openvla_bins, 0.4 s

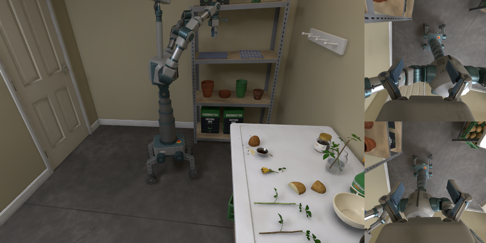R 254 -665 1684, 6 86 50, 9 49 -86, 96. L 54 -722 1912, 6 86 50, 9 50 -86, 96. Base. Camera 1650, -6 -87 -49

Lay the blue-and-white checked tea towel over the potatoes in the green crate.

126 124 134 127 128 128 255 127 126 134 127 128 128 255 138 115 129
